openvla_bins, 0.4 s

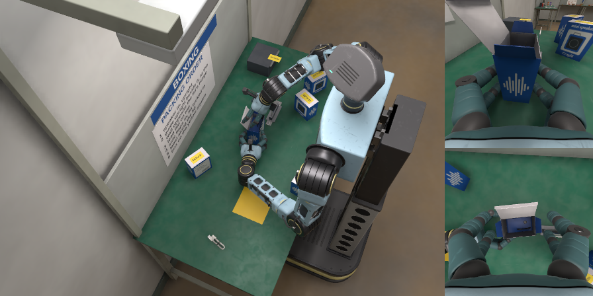R 122 -142 1788, -30 31 90, 38 -83 41, 88, tips 19 -52 131, 19 52 131, -19 52 131, -19 -51 132. L 135 -53 1874, 20 -72 66, 98 12 -16, 48, tips 19 31 131, 19 -33 131, -19 -35 131, -19 29 131. Base. Camera 1690, -8 -47 -88

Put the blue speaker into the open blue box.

128 128 128 128 128 128 200 128 128 128 128 128 128 128 128 128 128 128 128 128 127 128 128 129 128 122 128 136 129 128 115 130 128 115 129 128 142 130 128 128 128
